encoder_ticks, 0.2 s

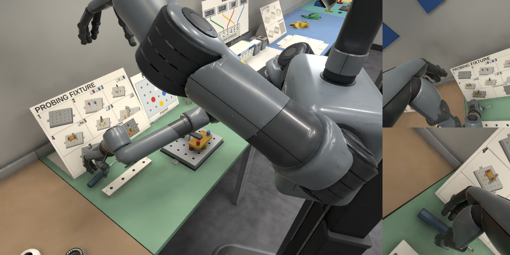R joints 48 7 -52 51 9 -61 69, 704 -21 39, 0 1 -100, 98 -21 0, 38, tips 16 19 124, 26 73 125, 6 73 125, -13 40 67. L joints 120 34 -80 62 -91 83 -126, 601 -82 533, 0 0 -100, -100 0 0, 96, tips 17 13 122, 29 -106 123, 6 -107 125, -18 -107 121. Torso joints 744. Base. Camera 254 535 783, 14 -77 -63, -97 -22 4
2600,2132,1452,2630,2152,1354,2833,38,16,19,124,26,73,125,6,73,125,-13,40,67,3411,2440,1139,2748,1016,2997,609,96,17,13,122,29,-106,123,6,-107,125,-18,-107,121,744,0,0,2048

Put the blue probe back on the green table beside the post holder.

2580,2171,1484,2756,2151,1266,2810,64,16,5,124,27,89,125,6,89,125,-13,40,66,3411,2439,1139,2748,1016,2997,609,96,17,13,122,29,-106,123,6,-107,125,-18,-107,121,744,0,0,2048
